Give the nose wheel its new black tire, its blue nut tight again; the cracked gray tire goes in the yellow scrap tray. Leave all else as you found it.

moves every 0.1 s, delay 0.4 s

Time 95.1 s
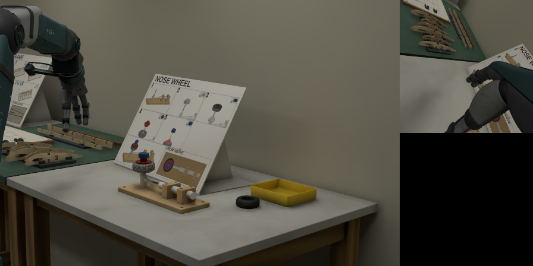C511 R423575665500600500515500599096t515488623i521606624m504606625e410515549

hold
B505500495
B518500482
R502501501 B534499466
R504502502 B544498455
B546498453
B540498460
B527499473
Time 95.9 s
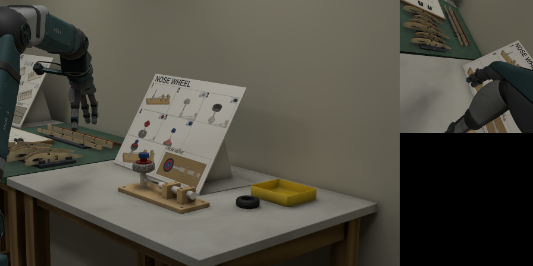C511 R437575669500600500520500598096t515488623i521606624m504606625e418515553

B511500490
R496498498
hold
hold
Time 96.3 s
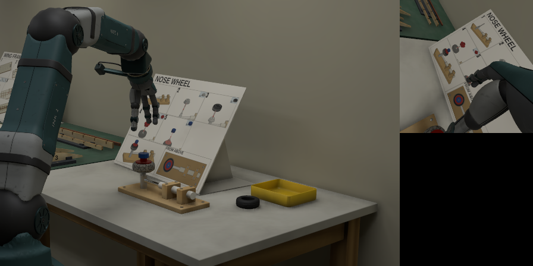C511 R469575674500600500531500595096t515488623i521606624m504606625e434515561

hold
hold
hold
Ri499500500m500491500
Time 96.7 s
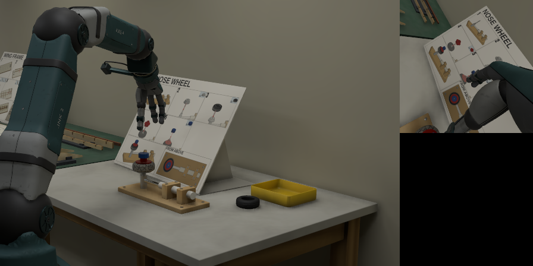C511 R470575674500600500532500595096t515488623i521606624m504606625e437515562

Ri497500500m500470494
Ri495500500m501448474
Ri495500500m502450454
Rm501471458
hold
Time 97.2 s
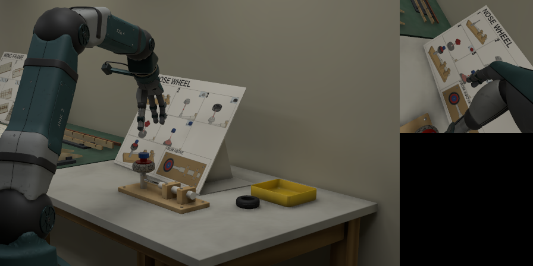C511 R470575674500600500532500595096t515488623i521606624m504604625e437515562

hold
Rm501500497
hold
R500500498t500508502i500486502
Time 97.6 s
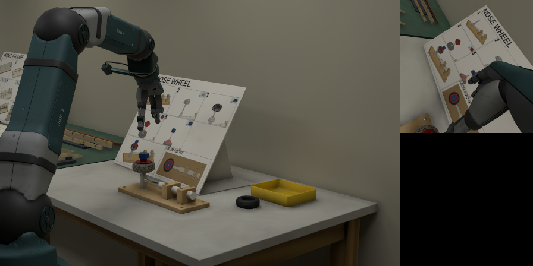C511 R470575674500600500532500595072t515488623i515605624m506544579e437515562

R499500492t500512502i500483502
R497499486t500512501i500485501
R497499484t500511500i500489500
R497500485t500509500i500490500
R497502485t500510500i500496500
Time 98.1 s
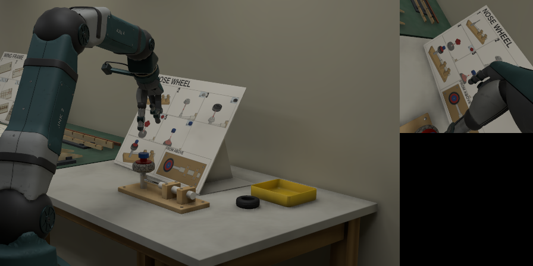C511 R470575674500600500532500595069t515489623i515602625m507544574e437514562

R497503485500501500500t500510500i500496500
R498506486t500499500
R498509489t500511499i501483498m500499499
R499512492t500502500i500499500m500499500
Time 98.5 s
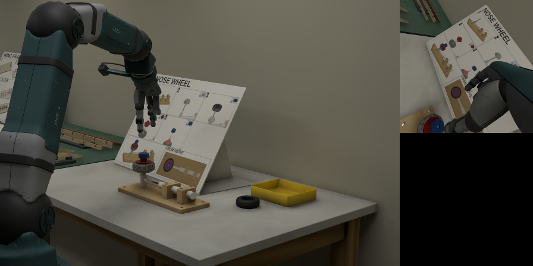C511 R469575667500600500532500595042t515506625i515581626m507544574e434511554

R499512495t500503500
R500507498t500499500
R500502500
hold
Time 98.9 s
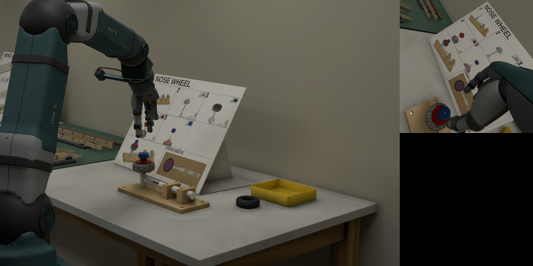C511 R468578661500600501533499594028t515515625i516571625m507544573e433510550

hold
hold
hold
hold
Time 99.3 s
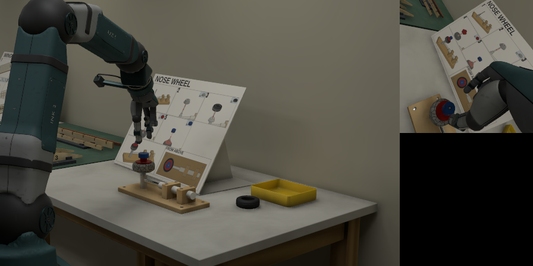C511 R468581661500600500533500594031t515515625i515578626m507543574e433510550

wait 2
R499513500t500506500i500494500
R498525500
R499524501t500502500i500499500
R499518500t500511498i501490498m500500499
R500510500500500500500t500502500i500499500m500501500
R500503500
hold
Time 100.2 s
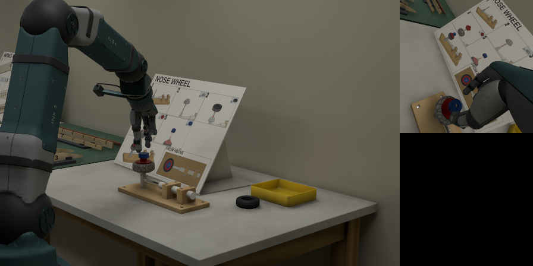C511 R467589661500600500533500594024t515520625i515574626m507543574e434510552

Rt500498500i500501500
Rt500505500i500494500
hold
Rt500505500i500494500
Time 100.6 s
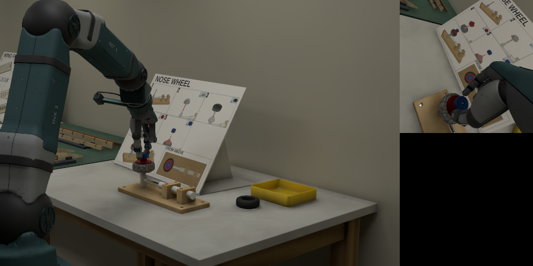C511 R467591661500600500533500595020t515523625i515572626m507544574e434511553

Rt500505500i500494500
Rt499500500i500494500
Rt500501500i500498500
Rt500507498i501493498
Rt501514496i502488496m500500497
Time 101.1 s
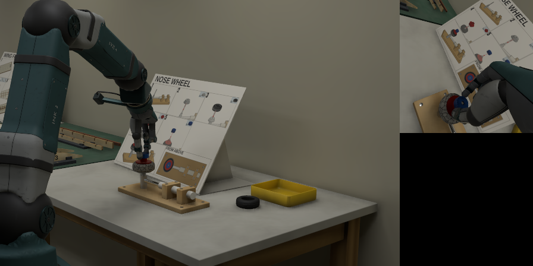C511 R467591661500600500533500595014t515526625i515567626m507544574e434511553

Rt501517495i502484494
Rm500500497
Rt501517495i502484495m500500497
Rm500500497
Rm500500497
hold
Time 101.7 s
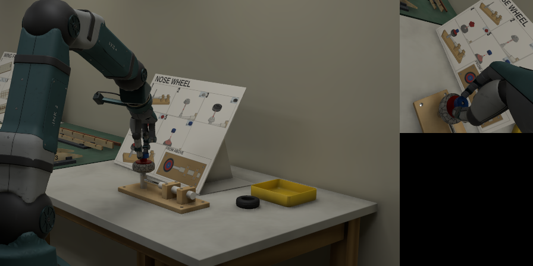C511 R467591661500600500533500595010t516528624i515563625m507544571e434511553

Rm500500497
hold
Rm500500497
hold
Rm500501498
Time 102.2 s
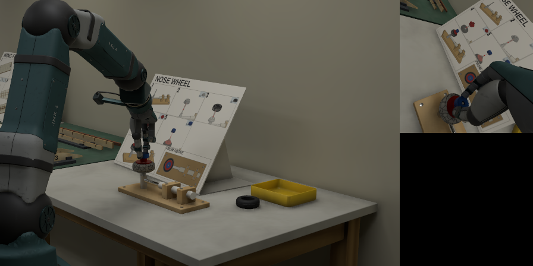C511 R467591661500600500533500595010t516529624i515563625m507544567e434511553

hold
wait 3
Rt501508498i502492498m500500501
Rt500496500i500504500m500500502
Rt500495500i500505500m500500503
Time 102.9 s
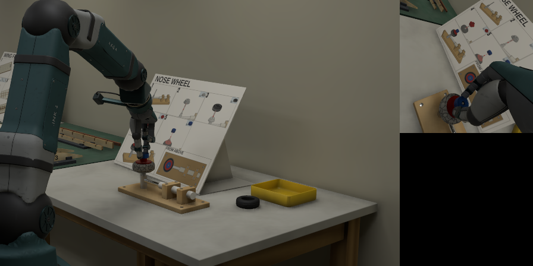C511 R467591661500600500533500595011t516528624i515563626m507545563e434511553

Rm500500503
hold
Rm500500502
Rt500501500i500498500
Rt501508499i501492499m500500502
Rt501516497i502484497
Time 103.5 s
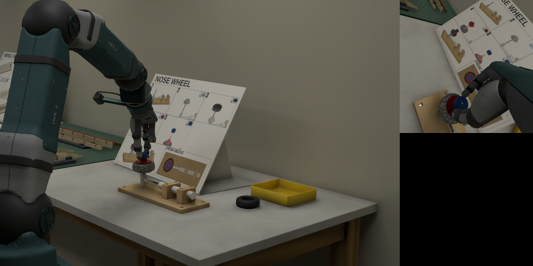C511 R467591661500600500533500594018t515524624i515568626m507545567e434511553

Rt501520495i502481495
Rt497518495i503482494
Rt497518495i503482494
Rt497519495i504482494m500500501
Ri503481494
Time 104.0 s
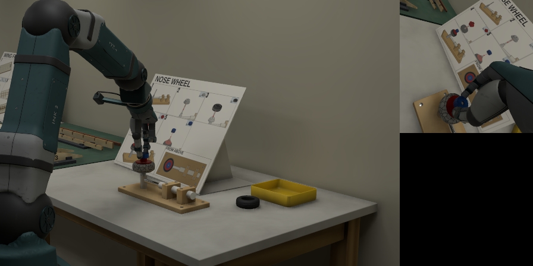C511 R467591661500600500533500595011t516528624i516563625m507545569e434511553

Rt499520495i503481493
Rt500521495
Rt501522495i501481493
Rt502522496i499481494
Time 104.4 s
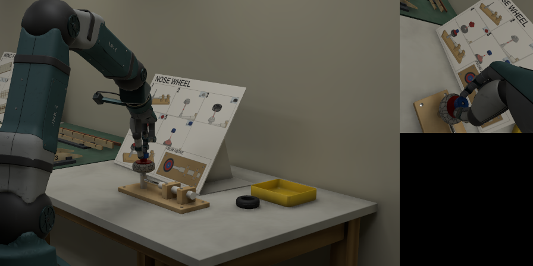C511 R467591661500600500533500595010t512529624i519562626m507545570e434511553

hold
Rt496503500i502500500
Rt495500500i504503500
Rt496499500
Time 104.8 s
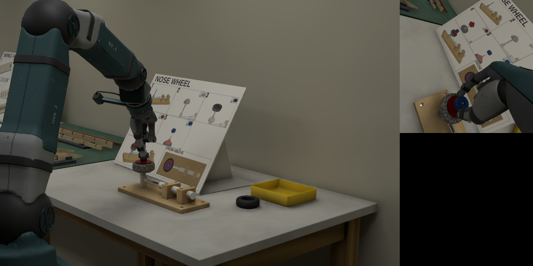C511 R467591661500600500533500595006t506531624i526559625m507545570e434511553

Rt501496500i500505500
Rt508493500i493507500
Rt513493500i487507500
Rt513495499i487505500
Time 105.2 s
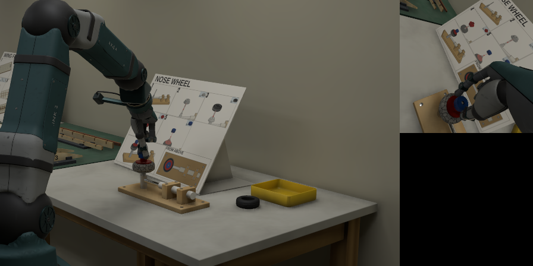C511 R467591661500600500533500594005t500532625i530559626m507545570e434511553

Rt509502499i492498499
Rt505511497i498488497
Rt503518496i502481496
Rt498519495i503481495
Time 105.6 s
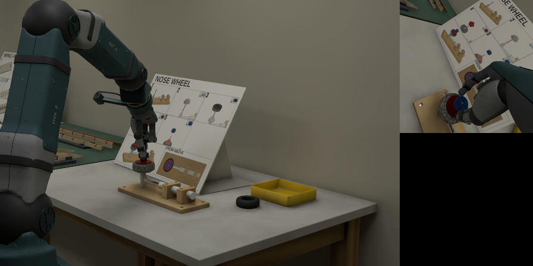C511 R467591661500600500533500594015t509526625i521567626m507545570e434511553

hold
Ri503482494
Rt499519495i503482493
Rt500520495i504481493
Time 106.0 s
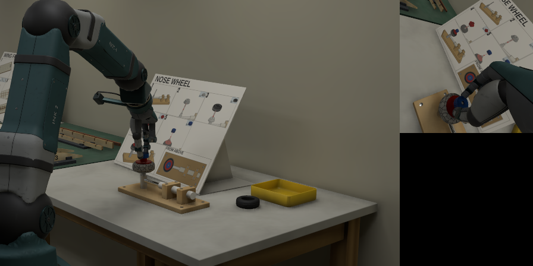C511 R467591661500600500533500595011t514528624i516563626m507545570e434511553

Rt500521495
Rt501522496i502481494
Rt503522496
Rt505522496i498482494
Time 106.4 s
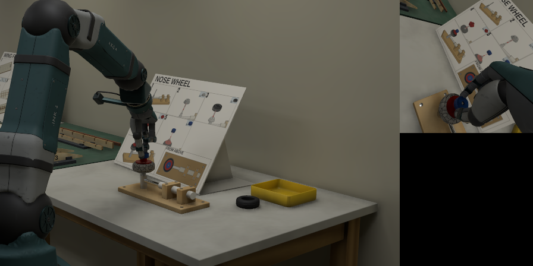C511 R467591661500600500533500595010t510529624i519562625m507545570e434511553

Rt497503500i503498500
Rt496501500i504501500
Rt496499500i505503500
Rt499498500i502504500
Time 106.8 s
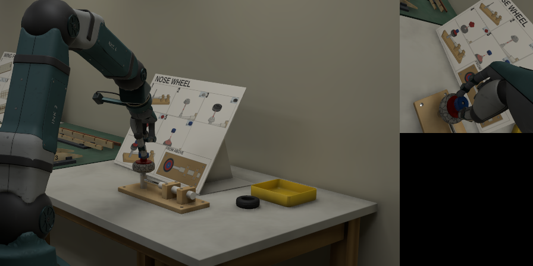C511 R467591661500600500533500595004t503532625i526558626m507545570e434511553

Rt505495500i496506500
Rt511493500i489507500
Rt514494500i486506500
Rt511498499i490501499
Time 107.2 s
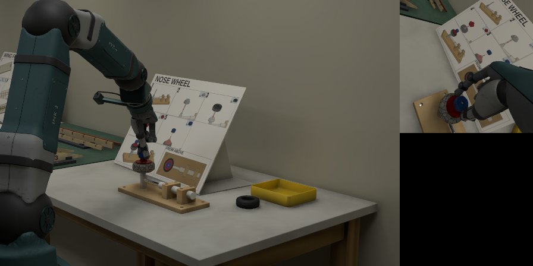C511 R467591661500600500533500594006t499531625i531560626m507545570e434511553

Rt507507498i496492498
Rt503516496i500484496
Rt502519495i502481495
Rt498518495i503482495
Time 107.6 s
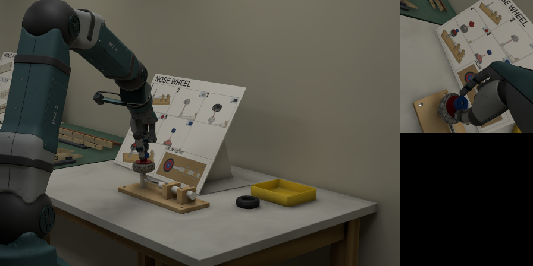C511 R467591661500600500533500594016t512525625i518567626m507545570e434511553

hold
Rt498519495i504482494
Rt499520495i504481494
Rt499521495
Rt501521495i501481493
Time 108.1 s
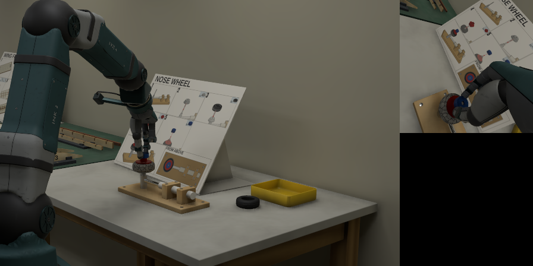C511 R467591661500600500533500595011t514528624i516563625m507545570e434511553

Rt503522495i499481493
Rt505522496
Ri497482494
Rt498502500i504500500
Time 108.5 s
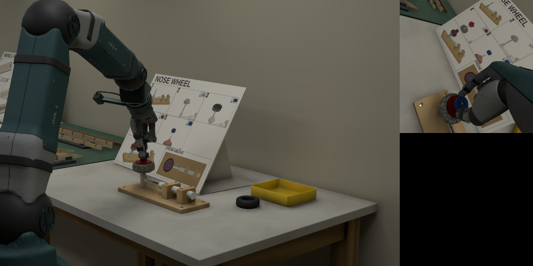C511 R467591661500600500533500594009t508530624i522561626m507545570e434511553

Rt496499500i505503500
Rt497498500i503504500
Rt502495500i498506500
Rt509493500i491507500
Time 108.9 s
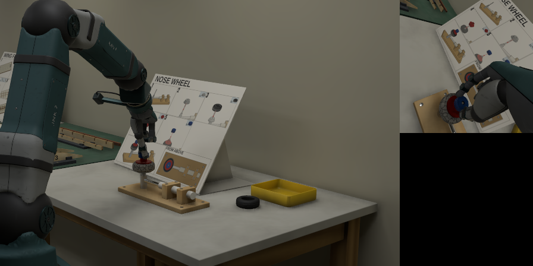C511 R467591661500600500533500594003t502533624i526557625m507545570e434511553

Rt514493500i487507500
Rt513496500i488503500
Rt508503499i493496499
Rt504513497i499487497
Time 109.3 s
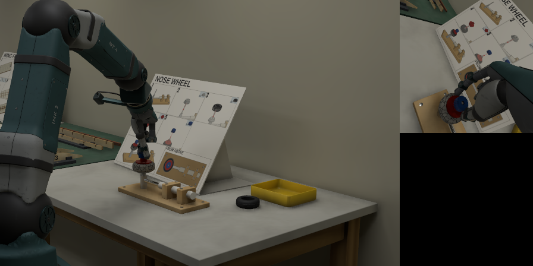C511 R467591661500600500533500594007t499531624i530561625m507545570e434511553

Rt502519495i502481495
Rt498518496i503481495
Rt498518495
Ri504482494
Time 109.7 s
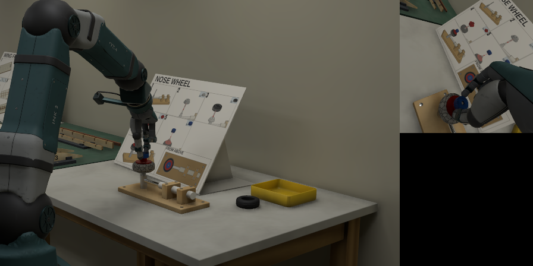C511 R467591661500600500533500595013t515527624i515565625m507545570e434511553

Rt499519495
Rt499520495i504481493
Rt500521495
Rt502522496i502481494
